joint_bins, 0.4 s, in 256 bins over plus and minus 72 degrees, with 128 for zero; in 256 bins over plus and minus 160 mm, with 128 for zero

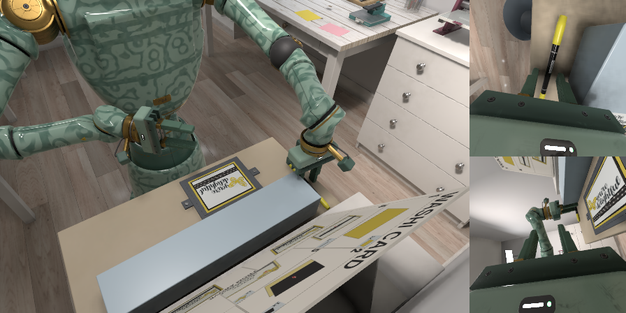R joints 53 50 -82 132 -35 -42 15, 455 -38 138, 71 70 0, 0 0 -100, 40. L joints 73 17 -54 56 93 -118 64, 629 191 12, 1 0 -100, -8 -100 -1, 36. Torso joints 272. Base. Camera 945 -219 616, -58 36 -73, 53 85 0

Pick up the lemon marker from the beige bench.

128 128 128 128 128 128 128 93 128 128 128 127 128 128 127 0 128 128 128 128
